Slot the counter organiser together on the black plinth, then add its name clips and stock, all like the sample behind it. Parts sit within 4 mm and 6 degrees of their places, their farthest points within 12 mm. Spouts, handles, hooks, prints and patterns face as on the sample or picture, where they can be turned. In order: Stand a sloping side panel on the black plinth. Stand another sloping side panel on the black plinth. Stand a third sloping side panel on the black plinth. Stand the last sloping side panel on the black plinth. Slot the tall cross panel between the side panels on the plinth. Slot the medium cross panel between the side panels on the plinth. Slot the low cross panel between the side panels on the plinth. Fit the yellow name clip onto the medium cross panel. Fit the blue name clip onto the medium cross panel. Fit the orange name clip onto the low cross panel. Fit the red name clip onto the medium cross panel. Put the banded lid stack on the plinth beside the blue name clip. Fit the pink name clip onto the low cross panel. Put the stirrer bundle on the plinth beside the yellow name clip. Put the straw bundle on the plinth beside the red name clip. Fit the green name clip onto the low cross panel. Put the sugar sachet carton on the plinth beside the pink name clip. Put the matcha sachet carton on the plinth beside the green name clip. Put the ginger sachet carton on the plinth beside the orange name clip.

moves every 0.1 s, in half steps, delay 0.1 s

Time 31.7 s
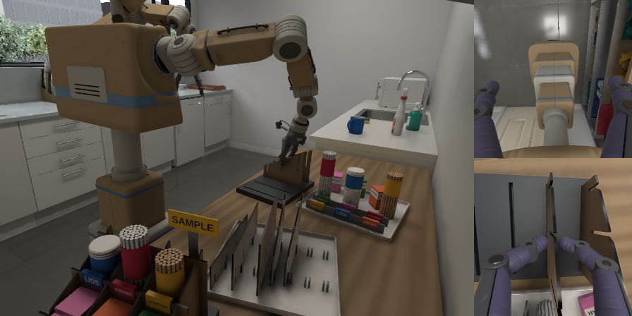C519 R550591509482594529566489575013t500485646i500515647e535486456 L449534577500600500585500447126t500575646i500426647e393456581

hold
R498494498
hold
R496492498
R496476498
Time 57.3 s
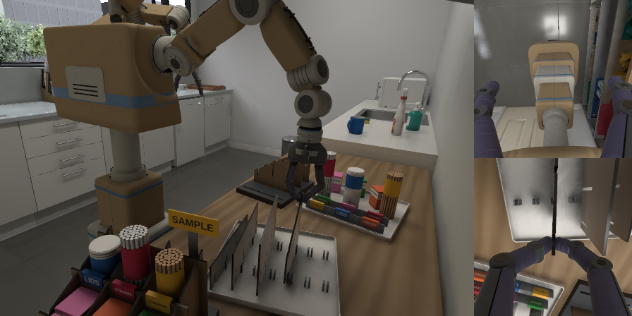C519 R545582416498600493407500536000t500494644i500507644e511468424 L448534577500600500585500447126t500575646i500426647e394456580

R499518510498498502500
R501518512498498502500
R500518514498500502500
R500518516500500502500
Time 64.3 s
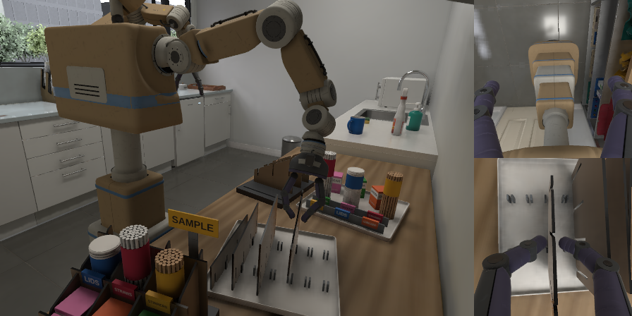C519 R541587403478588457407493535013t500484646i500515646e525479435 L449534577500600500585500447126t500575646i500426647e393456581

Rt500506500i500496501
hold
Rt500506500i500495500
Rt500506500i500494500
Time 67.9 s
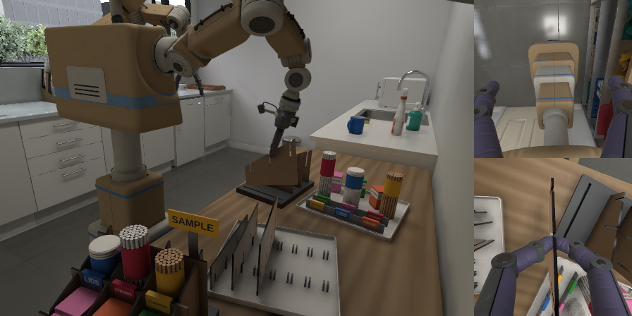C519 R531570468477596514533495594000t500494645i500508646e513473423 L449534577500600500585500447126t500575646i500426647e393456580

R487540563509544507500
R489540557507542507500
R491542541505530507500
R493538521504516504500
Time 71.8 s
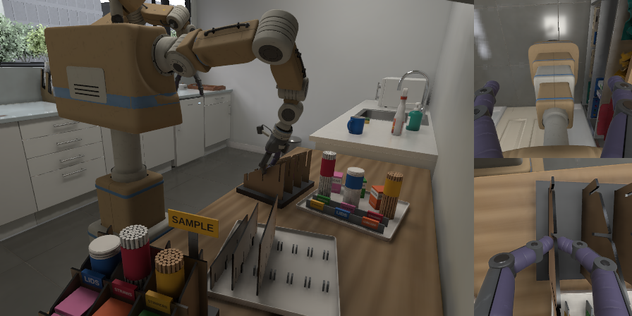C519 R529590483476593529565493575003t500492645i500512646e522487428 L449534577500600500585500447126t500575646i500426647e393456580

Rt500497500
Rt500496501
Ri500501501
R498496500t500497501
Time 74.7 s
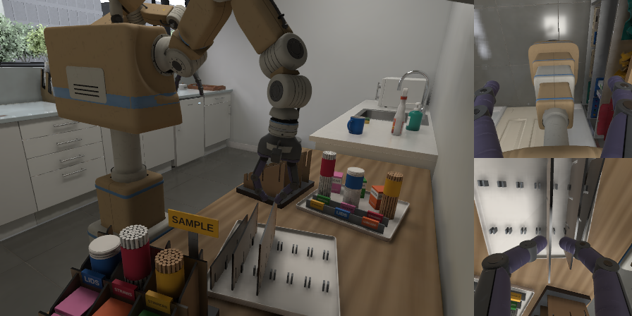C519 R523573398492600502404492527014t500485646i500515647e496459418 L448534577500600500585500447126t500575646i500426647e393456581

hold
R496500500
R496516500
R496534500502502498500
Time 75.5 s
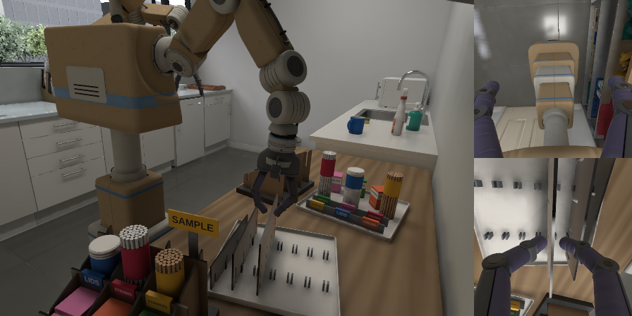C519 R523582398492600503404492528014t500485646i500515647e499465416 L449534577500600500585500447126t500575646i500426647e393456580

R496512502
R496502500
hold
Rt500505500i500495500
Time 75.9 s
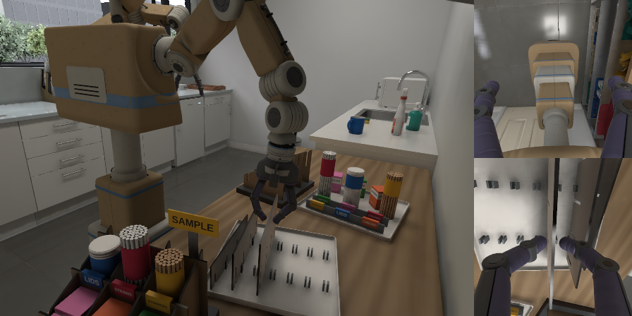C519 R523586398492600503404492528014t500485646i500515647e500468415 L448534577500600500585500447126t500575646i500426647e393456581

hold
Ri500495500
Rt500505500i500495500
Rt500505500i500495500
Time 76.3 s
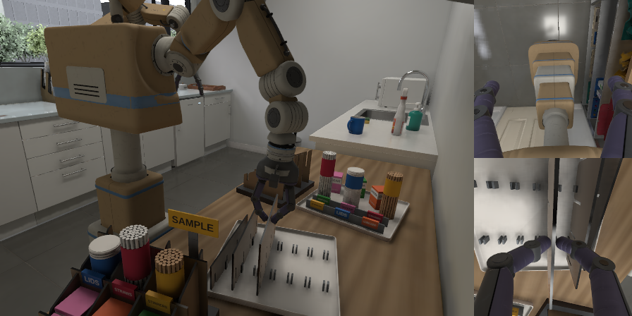C519 R523586398492600503404492528005t500489646i500511647e500468415 L449534577500600500585500447126t500575646i500426647e393456581

Ri500495500
Rt500505498i500491496
R498498500t500516491i500474485
Rt500526483i500461472
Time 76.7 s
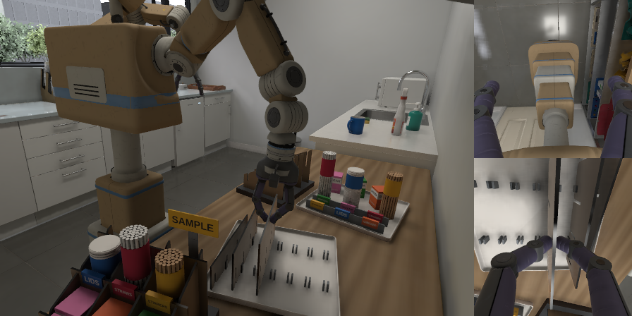C519 R523586398492600503404492528000t500492646i500508647e500468415 L448534577500600500585500447126t500575646i500426647e393456581

Rt500528480i500459468
R496494500t500528481i500459468
R496484500
R498472500t500527482
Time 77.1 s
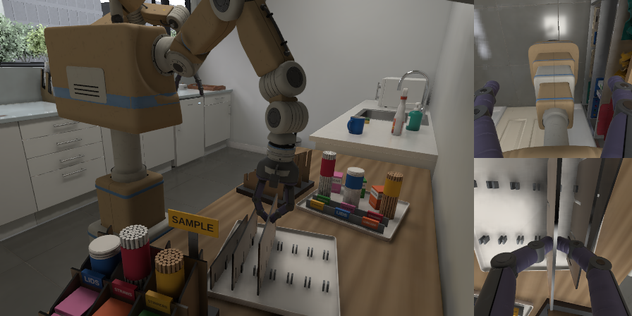C519 R523586398492600503404492528000t500494645i500508646e500468415 L449534577500600500585500447126t500575646i500426647e393456581

R498464500
R496462500
R496472500
hold
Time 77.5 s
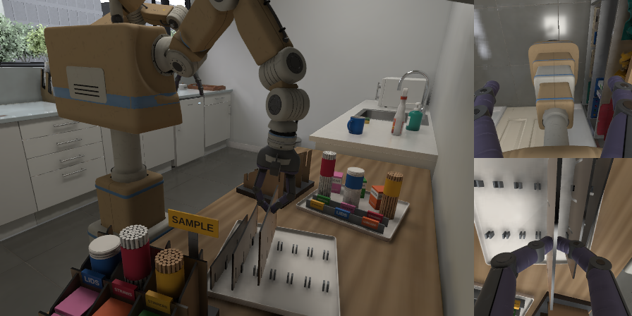C519 R523579398493600503404492528000t500494645i500508646e498463416 L448534577500600500585500447126t500575646i500426647e393456581

hold
hold
R501478510
R507458525500502500500
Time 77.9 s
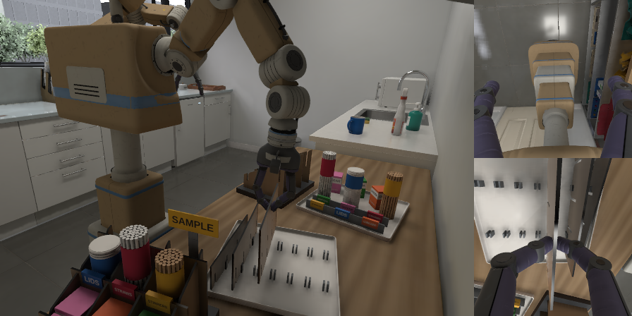C519 R523578398492600503404492528000t500494645i500508646e497462417 L449534577500600500585500447126t500575646i500426647e393456580

R514450550500506500500
R521450575500510500500e493468521
R528450590500512500500
R528452590502512500500
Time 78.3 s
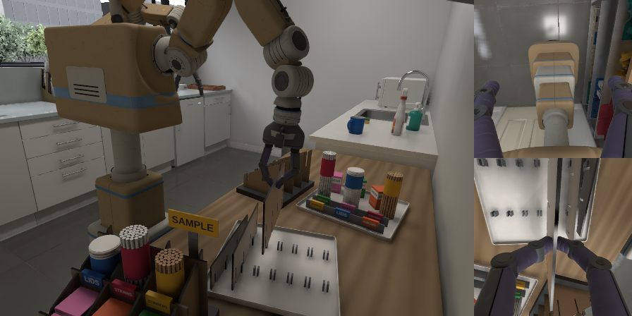C519 R527568411493600503406492533000t500494645i500508646e495455421 L448534577500600500585500447126t500575646i500426647e393456581

R528452590502510500500
R530452592502510500500
R528454590502512500500
R530452592502512500500
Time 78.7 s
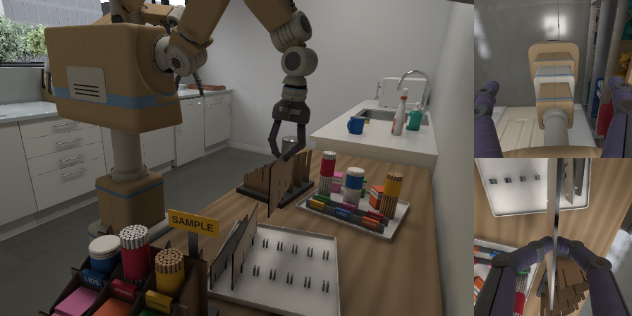C519 R535558431493600503409492541000t500494645i500508646e496449428 L449534577500600500585500447126t500575646i500426647e393456580

R528452592502510502500e517502512
R528452590502510502500e523518497
R530452590504512500500e530524498
R530456590502512500500e538514519
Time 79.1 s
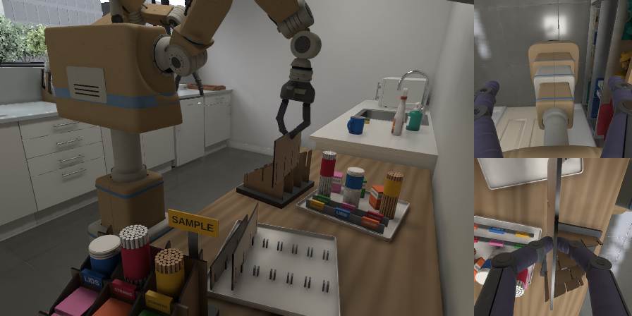C519 R541548451492600504413491548000t500494645i500508646e499448431 L449534577500600500585500447126t500575646i500426647e393456580

R529466596502510500500e546506540
R531478600502510500500
R533488600502512500500
R531494598502512500500
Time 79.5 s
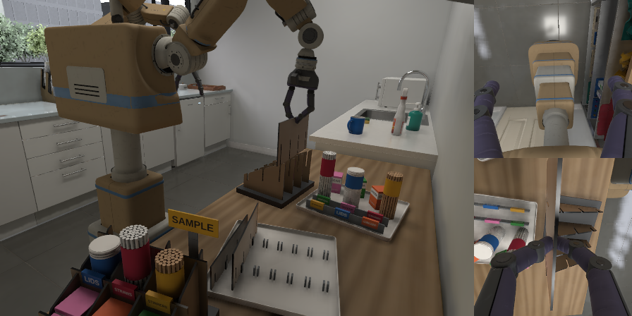C519 R549542473492600505418491556000t500494645i500508646e508450438 L449534577500600500585500447126t500575646i500426647e393456580

R528500590502510500500
R523506577502510500500
R514518552
R507526527502502498500
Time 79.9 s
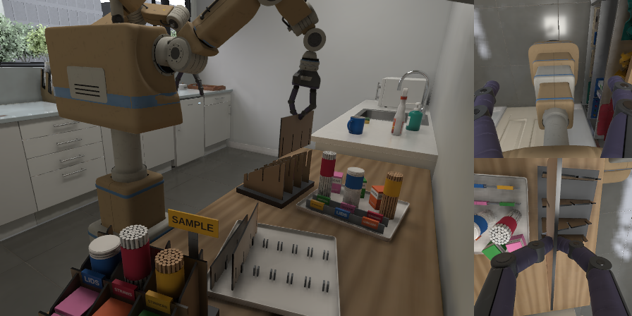C519 R555543492491599506423490562000t500494645i500508646e518452452 L449534577500600500585500447126t500575646i500426647e393456580

R501516510
hold
R496496498502500498500
hold
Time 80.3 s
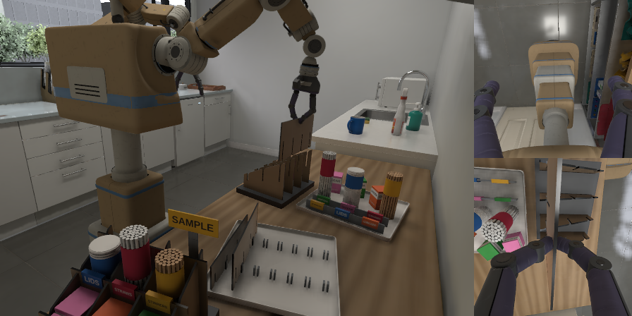C519 R556547494492599506423490563000t500494645i500508646e521455455 L449534577500600500585500447126t500575646i500426647e393456580

hold
R496496500
Rt500526483i500458467
R496502500
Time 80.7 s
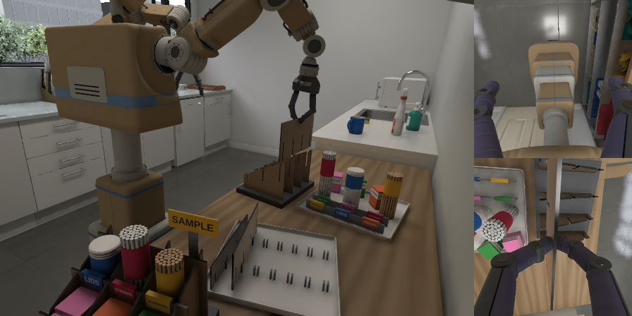C519 R556547494492599507423490563000t500494645i500508646e521455454 L449534577500600500585500447126t500575646i500426647e393456581

R496512500
R496518498502502500500
R496520498
R496524500500500500500
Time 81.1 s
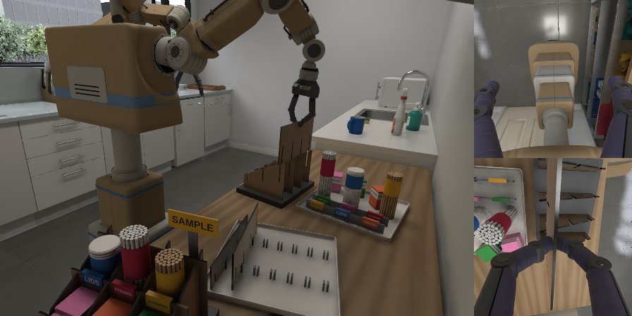C519 R556551494492599508423489563000t500494645i500507646e522457453 L449534577500600500585500447126t500575646i500426647e393456581

R496534500
R496540500
R496550498
R496546498
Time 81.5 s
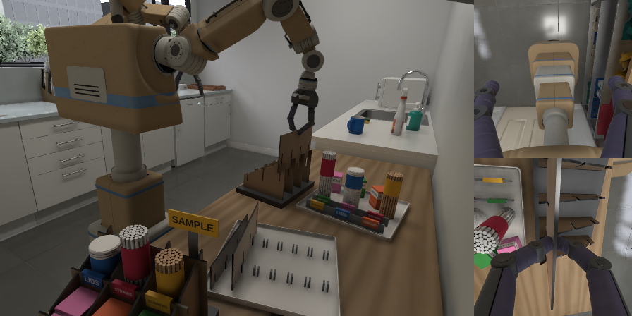C519 R556559494492599507423489563000t500494645i500507646e525461454 L448534577500600500585500447126t500575646i500426647e393456581

R496536498
R494526497
R494522497
R496526498
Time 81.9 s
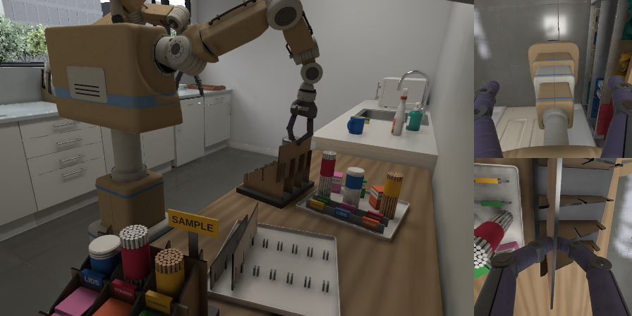C519 R556567494492599508423489563000t500494645i500507646e528466454 L449534577500600500585500447126t500575646i500426647e393456580

R496536498
R496542498
R496544498
R494542497
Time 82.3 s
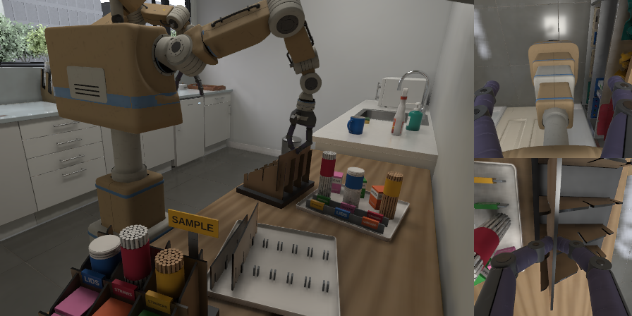C519 R556575494492599507423489563000t500494645i500507646e530470456 L449534577500600500585500447126t500575646i500426647e393456580

R496538498
R496534498
R496532498
R494528497t500527483i500459470
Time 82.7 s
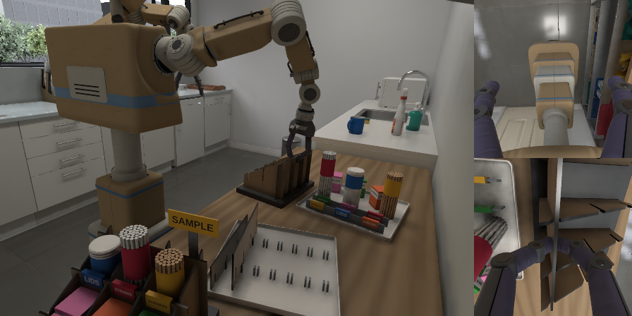C519 R556583494492599508423489563000t500495644i500508645e532475457 L448534577500600500585500447126t500575646i500426647e393456580

hold
R496516496
R496504496
R496498498
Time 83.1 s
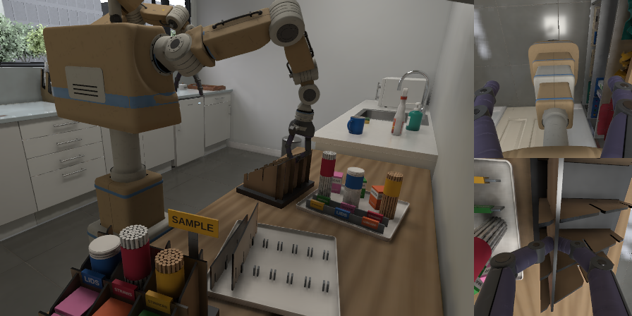C519 R556583494492599508423489563000t500495644i500508645e533476458 L448534577500600500585500447126t500575646i500426647e394456580

hold
R494500497
hold
hold
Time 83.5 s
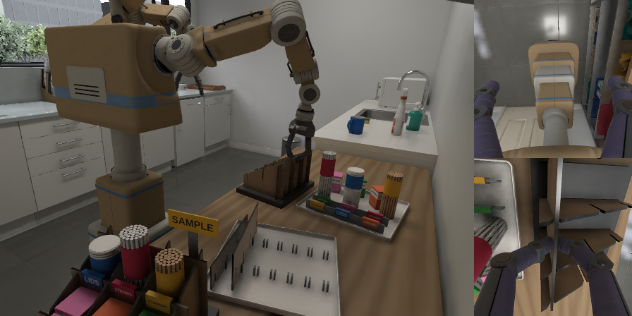C519 R556583494492599508423489563000t500495644i500508645e532475457 L449534577500600500585500447126t500575646i500426647e393456580

Rt500515493i500477488
Rt500501500i500499500
Rt500498500i500502500
Rt500496500i500504500
Rt500496500i500503500
hold
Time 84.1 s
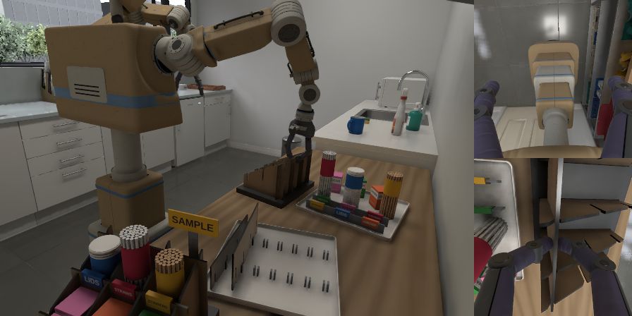C519 R556583494492599508423489563003t500491644i500511646e532476457 L449534577500600500585500447126t500575646i500426647e393456580

Rt500497500i500502500
Rt500497500i500502500
Rt500496501
Ri500502501
R498494500t500498501
hold
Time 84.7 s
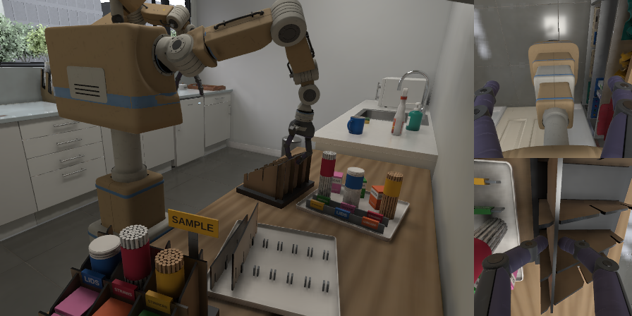C519 R556583494492599507423489563012t500486646i500514646e532476457 L449534577500600500585500447126t500575646i500426647e393456581

R496482500
R496462498t500499500
R493444493e485466492
R488434484500498500500
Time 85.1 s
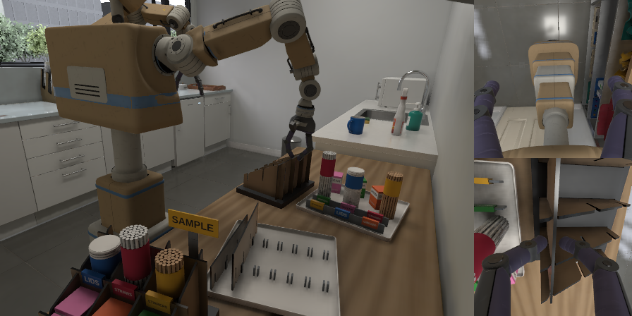C519 R556578494492599508423489563014t500485646i500515647e531473456 L449534577500600500585500447126t500575646i500426647e393456581

R480442461500494500500
R467466434498492500500
R456488414498490500500
R451496406498488500500e460472447
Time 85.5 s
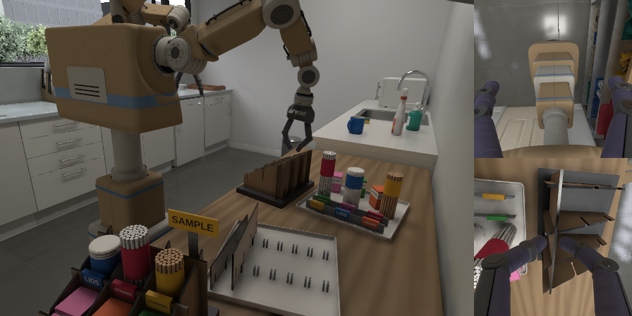C519 R551569483492599507420489560014t500484646i500515647e525466447 L448534577500600500585500447126t500575646i500426647e393456580

R447502401498488500500e457468455
R445508399498488500500e456472461
R447512399498488500500
R449514397498488500500
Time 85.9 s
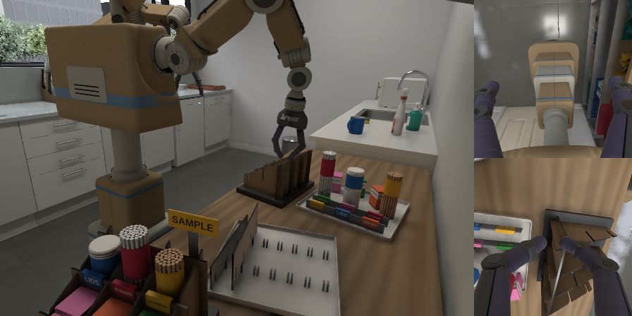C519 R540570462492600506415490552014t500484646i500515647e515459436 L448534577500600500585500447126t500575646i500426647e393456581

R449516399498488500500
R447516401498488500500
R447516401498488500500
R449514401498488500500
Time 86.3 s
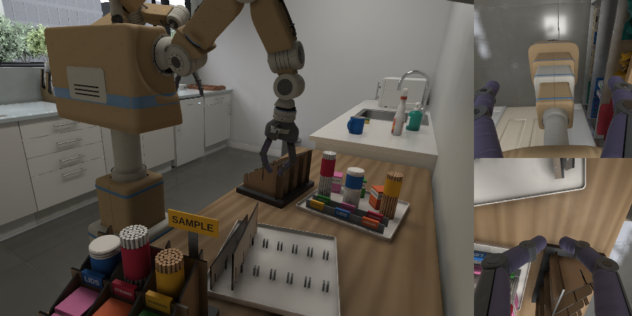C519 R529574440492600505411491544014t500484646i500515647e506456429 L449534577500600500585500447126t500575646i500426647e393456580

R449514401498488500500
R449516401498488500500
R449516401498488500500
R449514401498488500500
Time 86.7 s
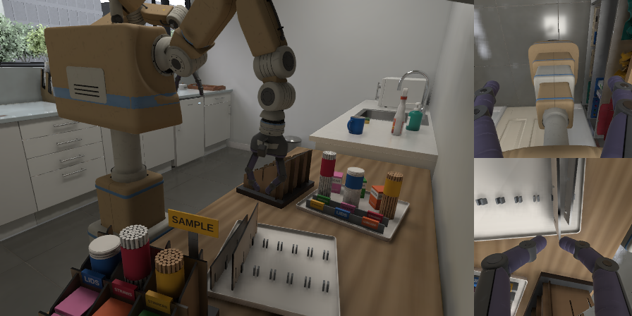C519 R519579419492600504407491536014t500484646i500515647e500456423 L448534577500600500585500447126t500575646i500426647e393456580

R454512412498490500500
R463510435498492500500
R478504461498494500500
R490500485
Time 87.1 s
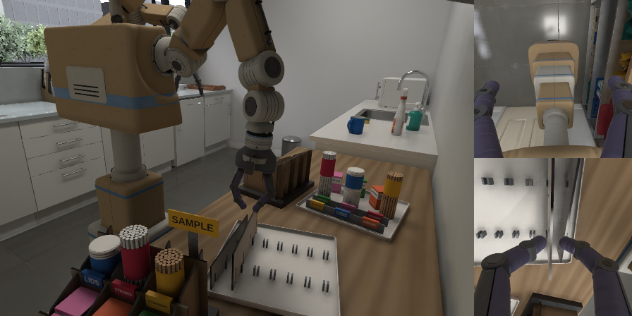C519 R511582402492600503405492529014t500484646i500515647e497460418 L448534577500600500585500447126t500575646i500426647e393456580

hold
hold
hold
R498516498
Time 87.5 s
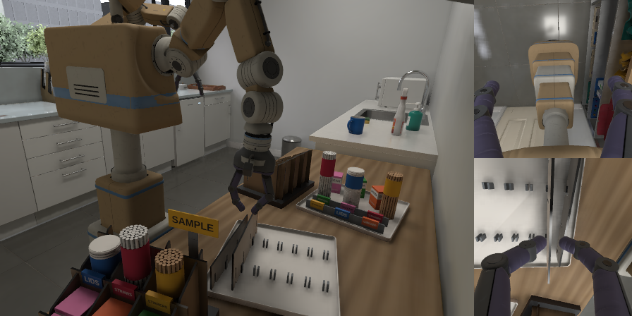C519 R510582401492600502404492528014t500484646i500515647e496460418 L449534577500600500585500447126t500575646i500426647e393456580

R498534498
R498540498
R498540502
R498532502498502498500
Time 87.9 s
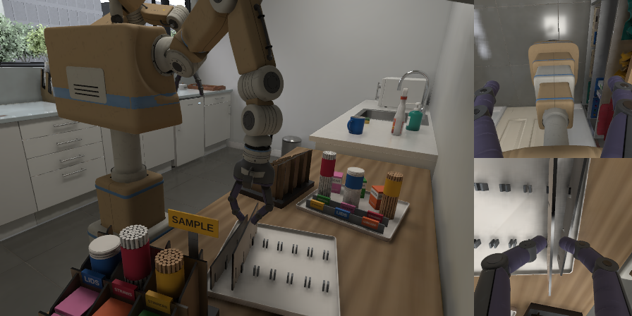C519 R510589401492600503404491528014t500484646i500515647e499465416 L449534577500600500585500447126t500575646i500426647e393456580

R496524500
R496512500
R498502500
hold
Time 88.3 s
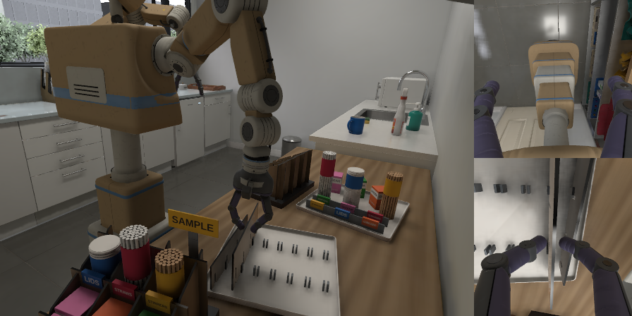C519 R510594401493600502405492529014t500484646i500515647e501470414 L448534577500600500585500447126t500575646i500426647e393456580

Rt500504500i500495500
hold
Rt500504500i500494500
Rt500504500i500494499
Rt500504500i500494499
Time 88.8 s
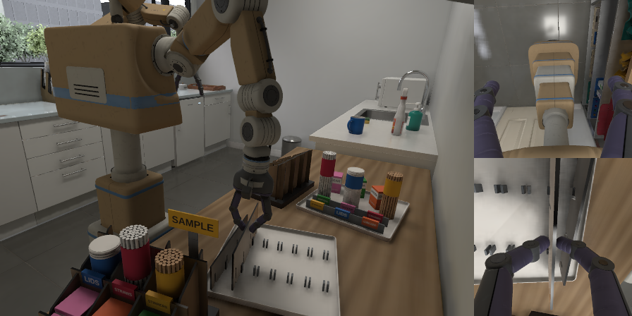C519 R510594401493600502405492529005t500488646i500510647e501470414 L449534577500600500585500447126t500575646i500426647e393456580

Rt500504500i500495500
Rt500505498i500492497
Rt500516492i500476486
Rt500526484i500463472
Rt500528481i500460468
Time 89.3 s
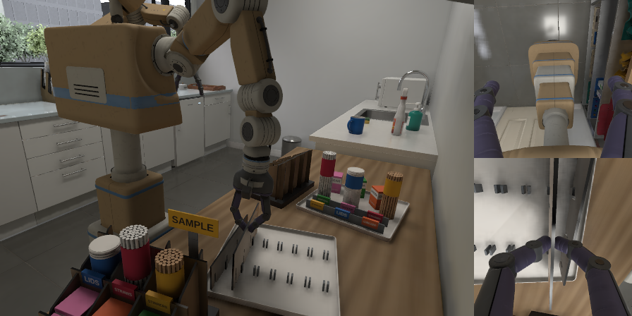C519 R510594401493600502405492529000t500492646i500506646e501470414 L448534577500600500585500447126t500575646i500426647e393456580

R498494500t500529481i500460469
R496484500t500528482
R496474500
R498464500
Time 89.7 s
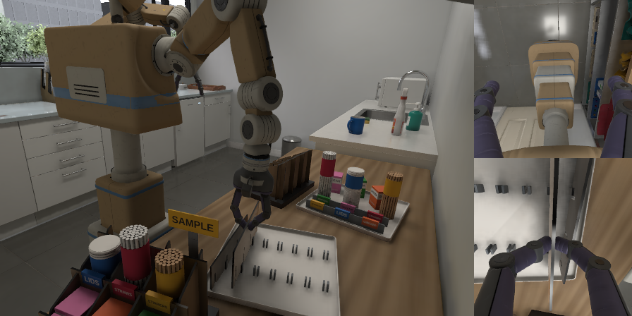C519 R510593401493600502405493529000t500493645i500506646e500469415 L449534577500600500585500447126t500575646i500426647e393456580

R498460500
R498474500
hold
hold
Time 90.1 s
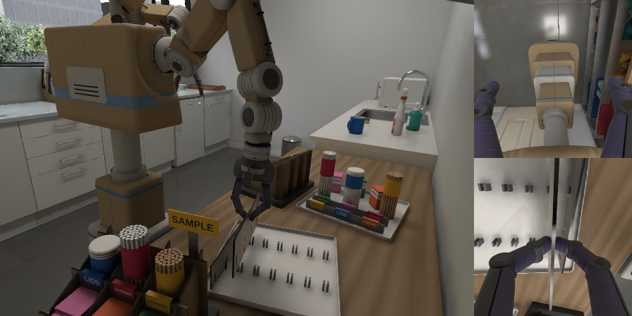C519 R510587401493600502405493529000t500493645i500506646e498464417 L448534577500600500585500447126t500575646i500426647e393456580

R496498500
hold
R500486504
R507466513
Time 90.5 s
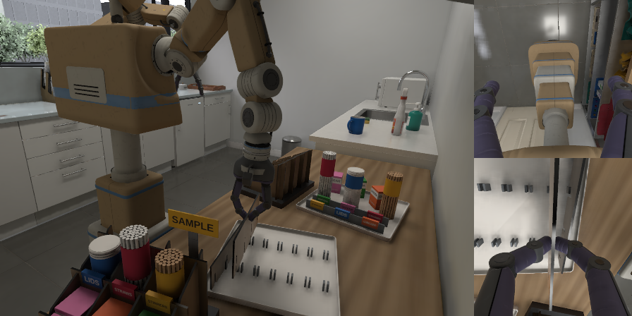C519 R510587401493600502405492529000t500493645i500506646e498464416 L449534577500600500585500447126t500575646i500426647e393456580

R521452529500504500500
R536448553500506500500
R548446570500508500500
R550446576502510500500
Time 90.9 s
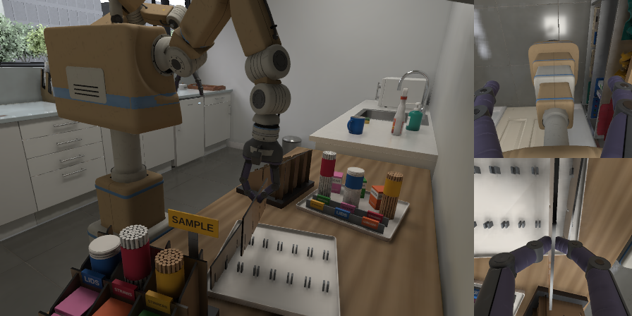C519 R517577410493600501406493532000t500493645i500506646e498457422 L448534577500600500585500447126t500575646i500426647e393456580

R549446580502510500500
R545446582502510500500
R541446583502510498500
R538446585502510498500
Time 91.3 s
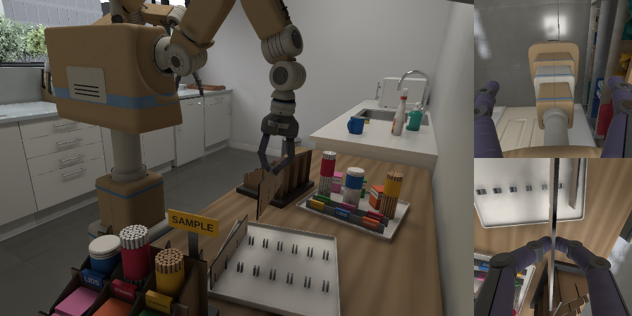C519 R528566428493600502408492539000t500493645i500506646e499449430 L449534577500600500585500447126t500575646i500426647e393456580

R536446585502510500500e503482525
R532446586500508500500e501494508
R528452590500508498500e507510491
R525460594502510498500e522524486
